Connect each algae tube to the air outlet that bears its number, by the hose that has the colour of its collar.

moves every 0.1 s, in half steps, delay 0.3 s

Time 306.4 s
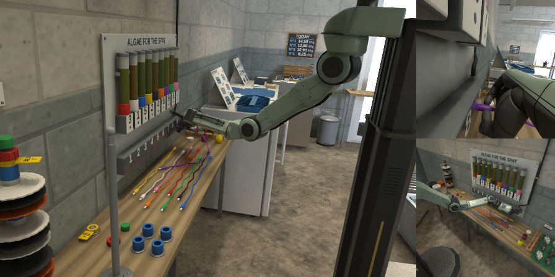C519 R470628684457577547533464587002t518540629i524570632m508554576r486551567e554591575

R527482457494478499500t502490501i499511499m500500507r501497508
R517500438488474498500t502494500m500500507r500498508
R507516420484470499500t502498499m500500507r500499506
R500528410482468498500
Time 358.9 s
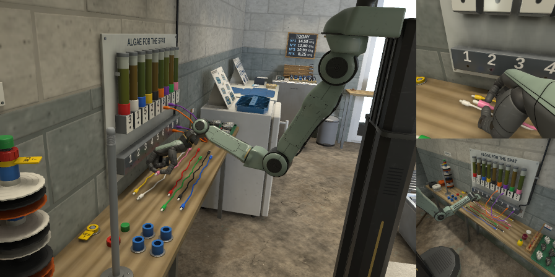C519 R461639557481584450404495528000t522546628i524574630m508554576r486552567e576615545

R515398485495502513500
R506396489496502511500i502491496
R502394492496502509500
R497394493496504507500
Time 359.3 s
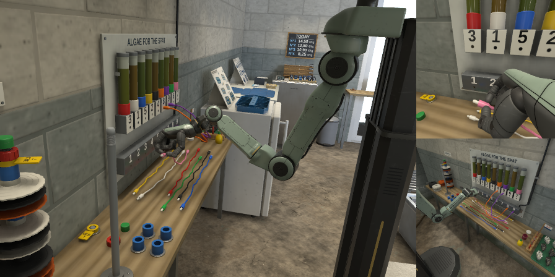C519 R467617553470580448406484531000t522546628i524573630m508554576r486552567e582617543

R491394496495504505500
R486396497495504503500
R486396499497504504500
R484396501499504504500
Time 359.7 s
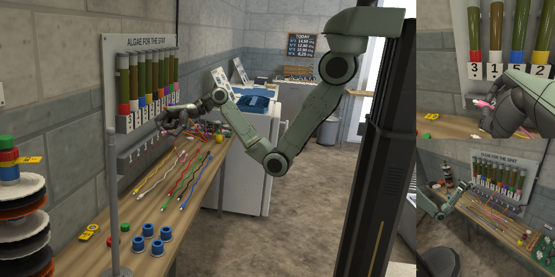C519 R466593551463576447408479534000t522546628i524573630m508554576r486552567e576615545

R482394500497504504500
R482396500497504504500
R482398500497504504500
R482396500497506504500
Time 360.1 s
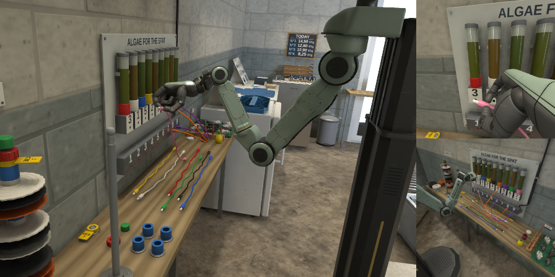C519 R463570551459574447410477538000t522546628i524573630m508554576r486552567e563608551

R482396500497506504500
R481396504499508504500
R481400510499512504500t501508496i501492496
R487434524499520506500t501507497i500494497
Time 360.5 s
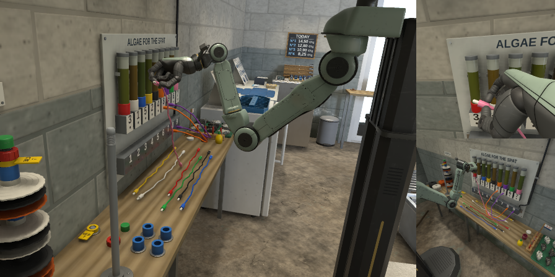C519 R458547551455572447412476542000t522546628i524573630m508554576r486552567e548595557

R494480540499530506500t501504498i500496498
R505532546501532506500t501505498
R511574545503530507500t501506497i501494497
R514596542503528505500t500507497i501493497
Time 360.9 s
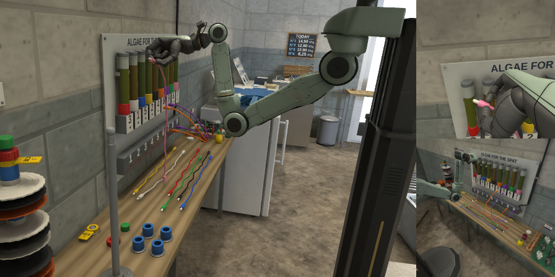C519 R455530555446570452419474553000t522546628i524573630m508554576r486552567e536582560

R515602538502524502500t501508496
R515602536502522502500t501509495i502491496
R515600536504524503500t501508496i501492496
R515598536504524501500t501507497i501493497
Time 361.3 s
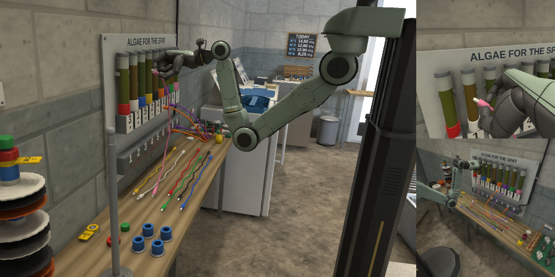C519 R456545566435568466434470569000t522546628i524573630m508554576r486552567e546595555

R513598535504524501500t501508496
R512598539504524501500t501507496
R514596542504526499500t501508496
R516594542507528497500t501507497
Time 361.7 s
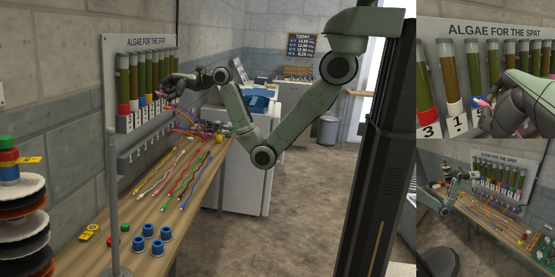C519 R459567575429567479447468578000t522546628i524573630m508554576r486552567e564609547

R516594542509528496500t501508496
R515592546511530494500t501509495i502491496
R515588548512530492500t501510495
R514584550513532488500
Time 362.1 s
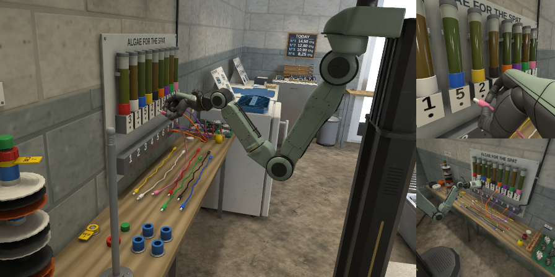C519 R462588585427569496463465586000t522546628i524573630m508554576r486552567e579617541

R514580552515534487500
R513574554515532487500
R512570558513532486500
R511558566512532490500
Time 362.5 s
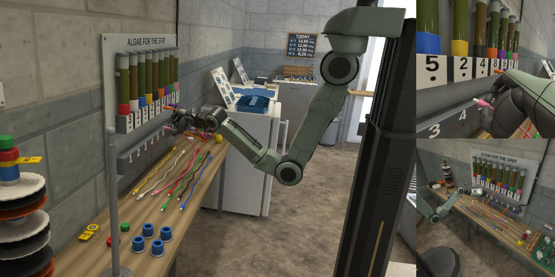C519 R466608596434573519480459589000t522546628i524574631m508554576r486552567e586620537

R507548573510530492500
R505536575506528493500
R503522574503526496500
R501514576500524498500
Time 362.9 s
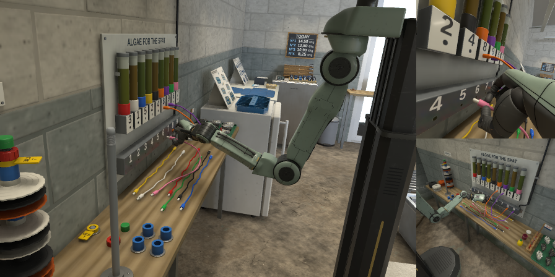C519 R469622611447575540497451587000t522546628i524574631m508554576r486552567e584619537

R500510578500522500500
R500508578500520500500
R501506576500520500500
R501504566500518500500
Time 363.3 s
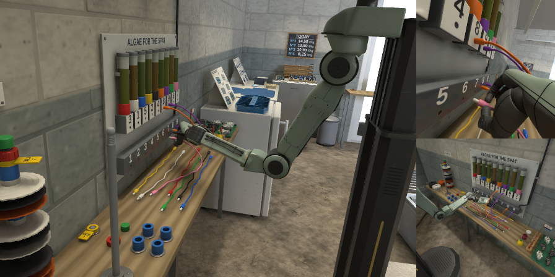C519 R470627628457575550512450586000t522546628i524574631m508554576r486552567e575615542

R501504553500514500500
R501504535500510500500
R500502518500506500500
R500500508
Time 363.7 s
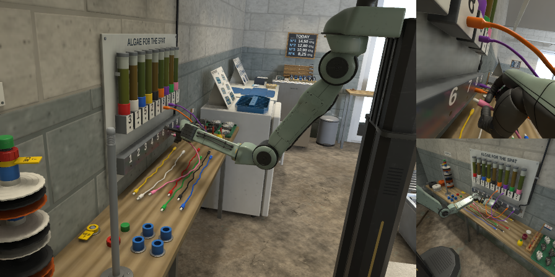C519 R471629644464575556524450583000t523546628i524574631m508554576r486552567e566610549

hold
Rt501506497i501493497
Rt500503498i500496498
hold
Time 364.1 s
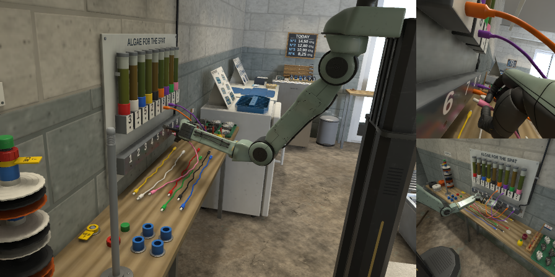C519 R471630648466575557527450582000t523546628i524574631m508554576r486552567e563607552

R498500500499502496500
R495498497496502491500t500504498
R493498496496502489500
R493498496497502487500
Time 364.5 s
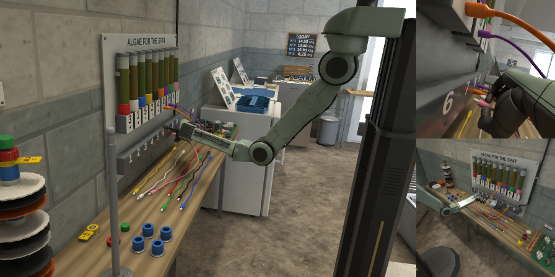C519 R471630648467575557527450582000t522546629i524573630m508554576r486552567e563607552

R495498497497502487500
R495500497496504489500
R494500499496504489500
R494498499497502487500
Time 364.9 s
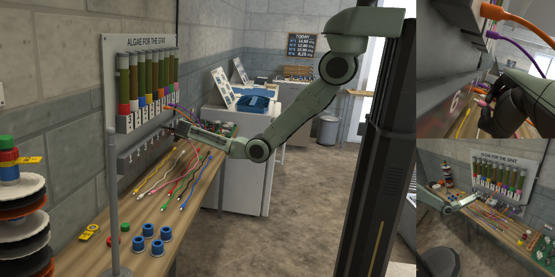C519 R470630647476580555524450583000t522546629i524573630m508554576r486552567e558604553

R488498500496502489500
R484500501498502491500
R483500503
R485500503
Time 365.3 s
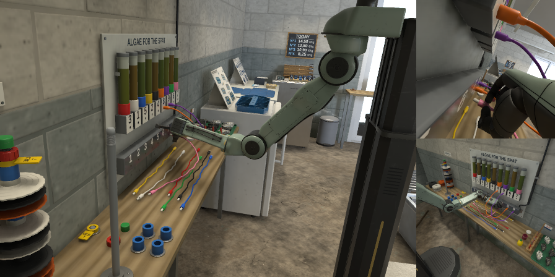C519 R468630647484583553521450584000t522546629i524573630m508554576r486552567e553601554

R489498502
Rt501505498
Rt501506497i501495497
Rt501507497i501494497
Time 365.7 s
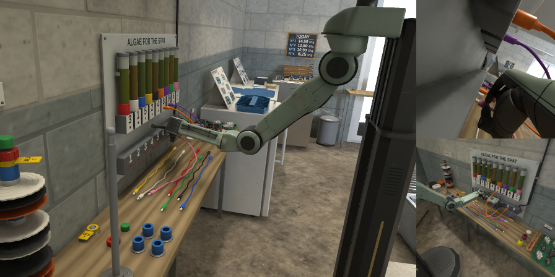C519 R466630647486583553521450584000t522546628i524574630m508554576r486552567e550598555

Rt502509495i502491495m500500501
R494498499t503516491i503485492m500500502r500500501
R488496498t505524485i505477486
R484498497499502504500m500499500
R484498499500506508500m500500499
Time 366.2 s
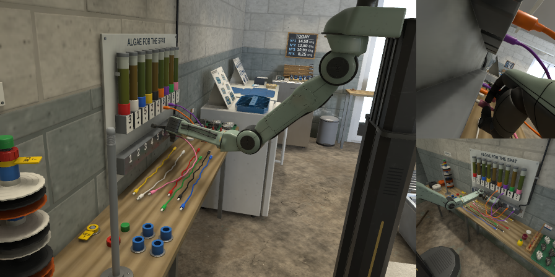C519 R466630647486583553521450584000t521546628i524574630m508554577r486552568e550597556

R482498500502508511500r500500499
R479498502504506511500t505523485i505476485
R477498503504506509500
R475498503503504507500
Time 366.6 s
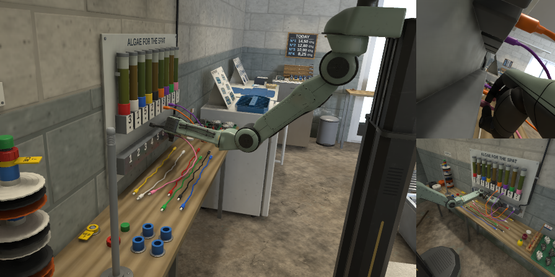C519 R464629647484583554527451583000t520548628i524574631m508554576r486552568e547595556

R479498504501502504500
R482498500
hold
hold
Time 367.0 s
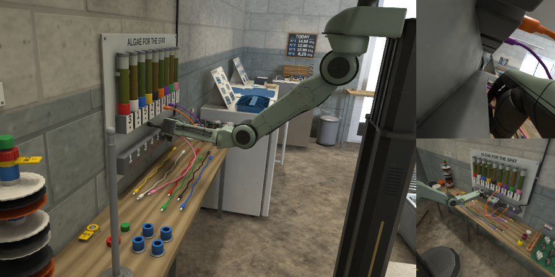C519 R462629648483581556532450581000t518548627i524574631m508554576r486552567e545593556

R479498502
R477498503
hold
hold
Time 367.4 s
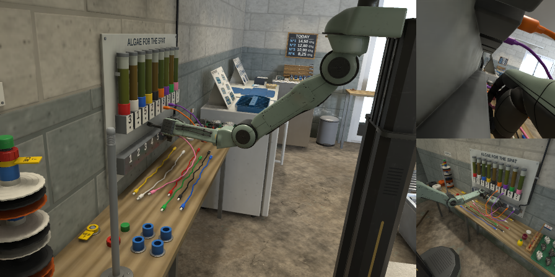C519 R462629648482581557533451581000t517548627i524574631m508554576r486552567e544592557

R489500502
R500500500
R504500499
R505500497
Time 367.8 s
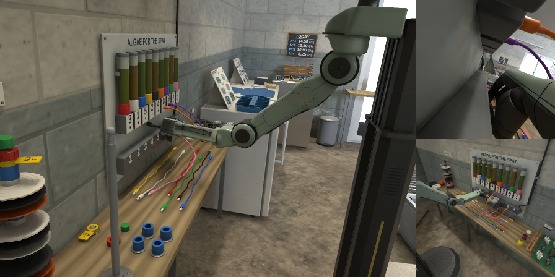C519 R462629648482581556533451581000t517548627i524574631m508554576r486552567e544592557

hold
R502498498
hold
hold
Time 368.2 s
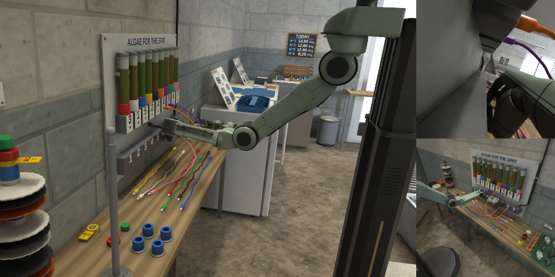C519 R462630648481581556532451581000t519548628i525574631m508554576r486552567e546594556

R500500498500500500500t504512493i502487493
R498500500t499500500i500499500
Rt500499500i500501500
R500498498500498500500t500499500
R512492490500494500500i500501500
R524480483500488500500t500499500
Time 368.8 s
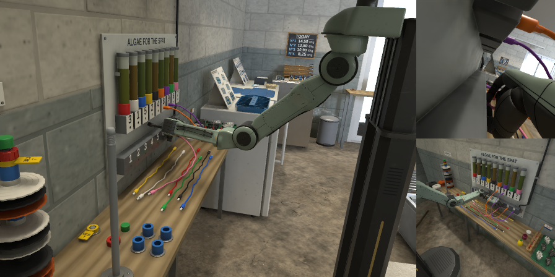C519 R462629648482581556532451581000t519547628i525574631m508554576r486552567e546594556

R528474471500484500500t500495500i499504499m500500501r500500501
R525476456500484500500t502488501i499507499m500499506r500498505
R515486436500486500500t502486501i498508500m500500507r500497508
R503498415500488500500t503490500i499504500m500500507r500497508
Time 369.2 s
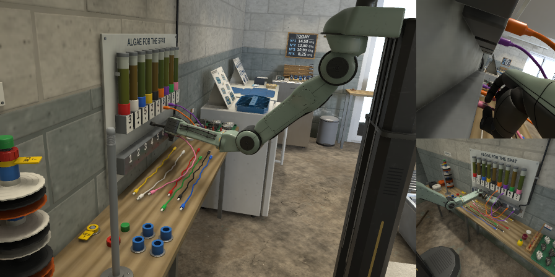C519 R465627645479581555528451583000t519546628i525576631m508554576r486552567e551599554

R494504401500488500500t502495500i499500500m500500506r500499506
R491508396500486500500m500499505r500500504
R493512396496484499500m500499504
R492516400492478498500
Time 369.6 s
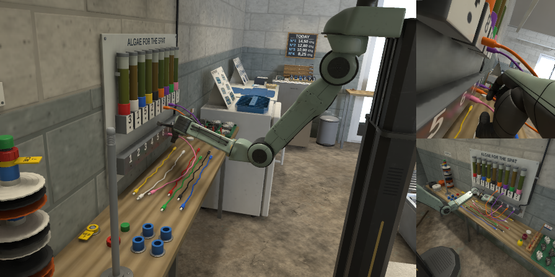C519 R468624632473581552518451585017t521532628i523584631m508553584r486548575e562608546

R493520409488470500500
R492524419484468499500
R494526429484466497500
R493526437484466497500
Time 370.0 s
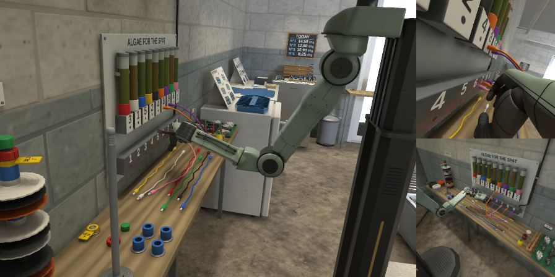C519 R466626609467582546506453588017t522531629i523582630m508552589r486548579e569613537

R494526442482466498500
R494526442482466498500
R492526441482466498500
R490528439482468498500
